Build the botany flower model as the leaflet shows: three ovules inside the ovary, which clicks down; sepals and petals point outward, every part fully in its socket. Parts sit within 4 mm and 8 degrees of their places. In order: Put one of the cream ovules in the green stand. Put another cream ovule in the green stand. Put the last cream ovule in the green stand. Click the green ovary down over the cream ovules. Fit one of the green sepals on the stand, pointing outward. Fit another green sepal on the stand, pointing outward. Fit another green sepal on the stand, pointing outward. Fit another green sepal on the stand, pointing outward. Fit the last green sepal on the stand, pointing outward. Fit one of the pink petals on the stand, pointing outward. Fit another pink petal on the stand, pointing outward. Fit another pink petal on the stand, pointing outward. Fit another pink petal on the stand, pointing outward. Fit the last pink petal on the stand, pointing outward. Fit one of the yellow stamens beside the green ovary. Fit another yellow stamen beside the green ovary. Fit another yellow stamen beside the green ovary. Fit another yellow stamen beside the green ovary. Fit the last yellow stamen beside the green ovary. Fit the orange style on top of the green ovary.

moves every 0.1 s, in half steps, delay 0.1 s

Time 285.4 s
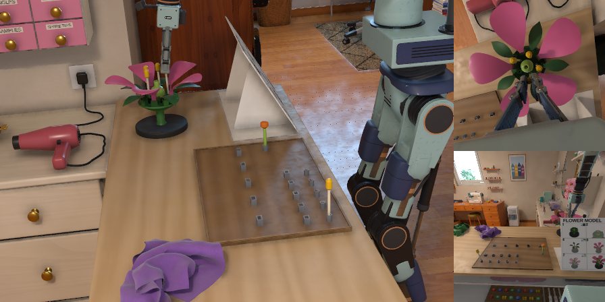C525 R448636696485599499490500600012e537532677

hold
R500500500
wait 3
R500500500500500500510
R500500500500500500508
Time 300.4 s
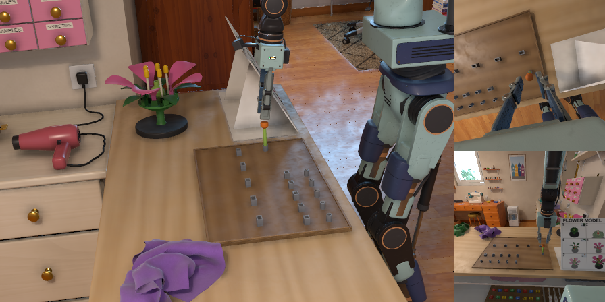C525 R517653641488599499490500599036e572508647

hold
hold
R498518499
R499534497
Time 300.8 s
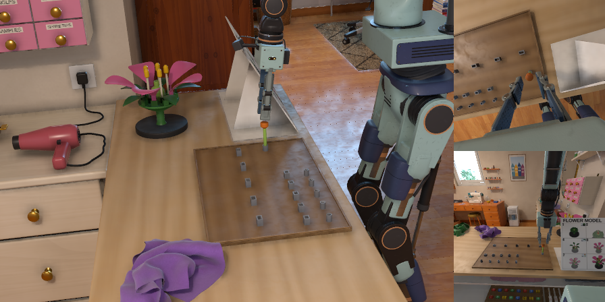C525 R517653641488599499490500599036e572509647

R501538498
R500528500
R499516502
R500506500500500500500
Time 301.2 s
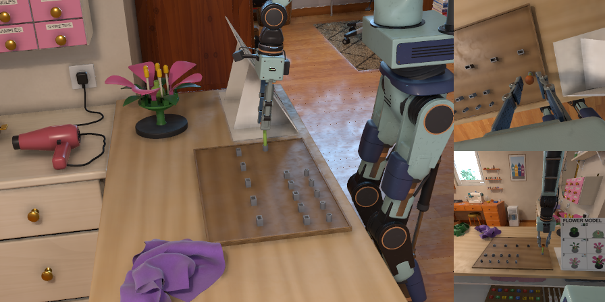C525 R516660641488599499490500599036e567513646

hold
hold
R500500500500500500476
hold
hold
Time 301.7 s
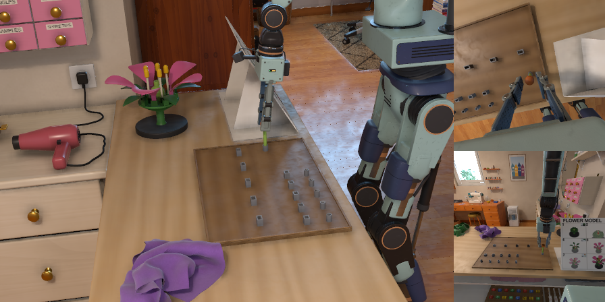C525 R516661641488599499490500599036e566513646

hold
hold
hold
hold
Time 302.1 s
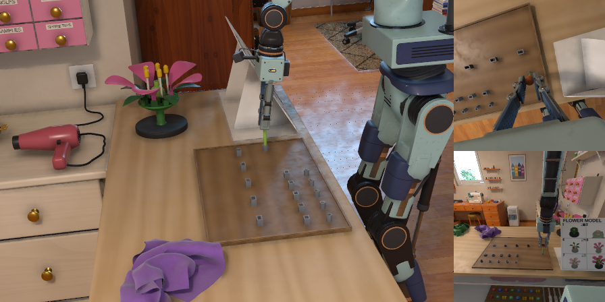C525 R516661641488599499490500599020e566513646

hold
R500478500
R496452500
R477426498
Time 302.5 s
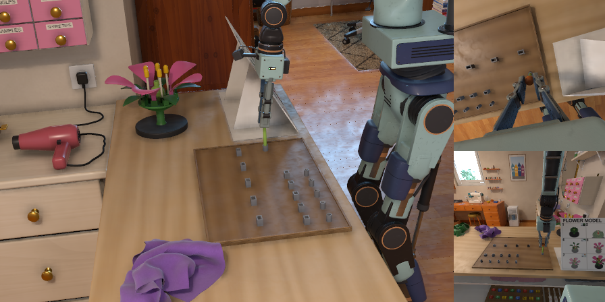C525 R516658641488599499489500599020e568512646

R450414500
R421414505
R404424514
R396434528
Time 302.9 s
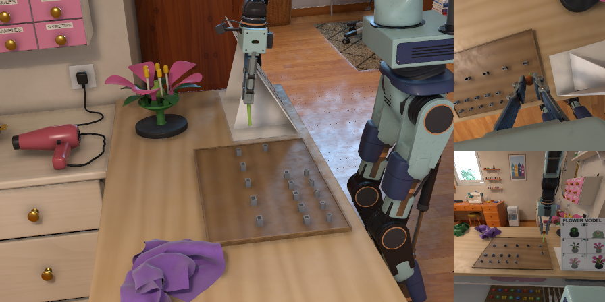C525 R504640642488599499490500599020e574507649

R393438540
R395440550
R402444559
R407446568
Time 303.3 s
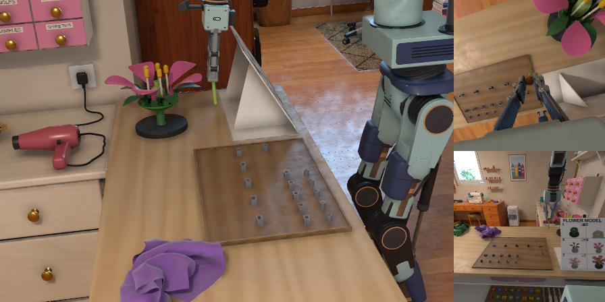C525 R482626651489599499490500599020e566509653

R409448573
R412450579
R417454584e448534538
R418458591
